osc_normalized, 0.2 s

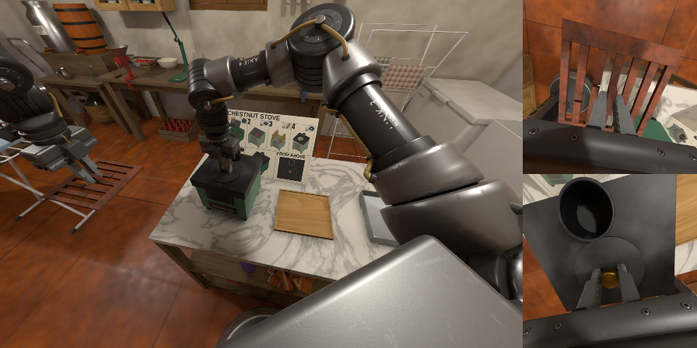R 571 -79 214, 0 0 -100, -65 -76 0, 25. L 593 264 292, 0 0 -100, 82 -58 0, 12. Base. Head -23 46. Camera 126 -30 631, 64 -27 -72, -38 -92 0

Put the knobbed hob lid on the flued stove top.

[0.001, 0.004, -0.005, -0.002, 0.003, 0.001, 0.09, 0.000, 0.000, 0.000, 0.000, 0.000, 0.000, 1.00, 0.000, 0.000, 0.000, 0.000, 0.000]
